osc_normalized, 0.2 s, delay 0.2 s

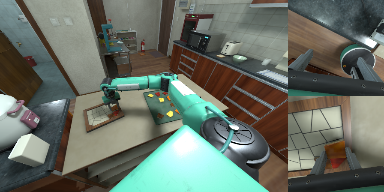R 640 -165 874, 0 0 -100, -8 -100 0, 46. L 498 465 1057, 0 0 -100, 0 -100 0, 110. Base. Head -37 42. Camera 121 -49 1429, 59 -45 -67, -61 -79 0

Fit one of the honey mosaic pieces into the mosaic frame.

[-0.010, -0.002, -0.031, 0.000, 0.000, 0.000, 0.34, 0.000, 0.000, 0.000, 0.000, 0.000, 0.000, -1.00, 0.000, 0.000, 0.000, 0.000, 0.000]
